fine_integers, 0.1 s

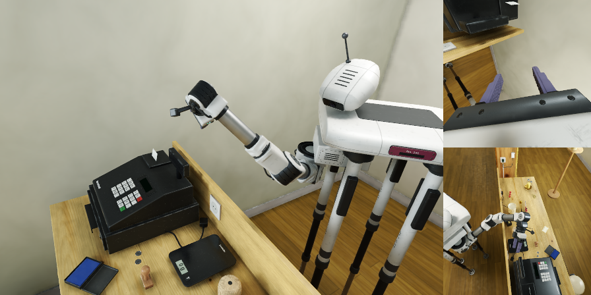R 683 201 507, 29 -71 -65, 65 -35 67, 63. Camera 389 1111 925, 19 -85 -49, -97 -24 4
68334,20079,50720,20616,9645,-561,6268

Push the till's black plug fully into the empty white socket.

68772,22240,45965,21024,11626,-992,6268
